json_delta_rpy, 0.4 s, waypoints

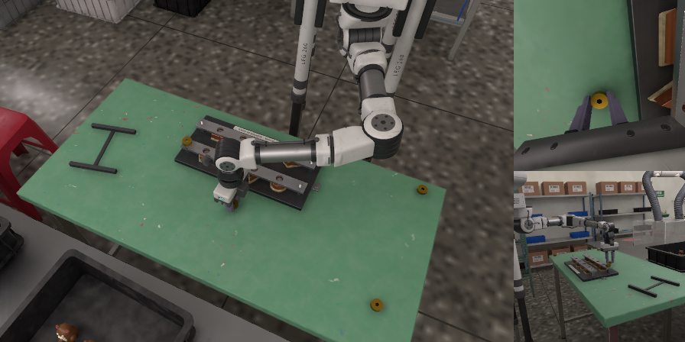R 681 -281 17, 0 0 -100, -97 25 0, 28. Base. Camera 1264 -103 1023, -57 -11 -81, -19 98 0

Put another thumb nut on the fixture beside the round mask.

{"arm": {"position": {"x": -4.3, "y": 11.7, "z": 54.0}, "rotation": {"roll": 0.0, "pitch": 0.0, "yaw": 8.5}, "grip": 0.00}, "base": {"forward": 0.0, "left": -0.1, "turn_left": 0.0}}
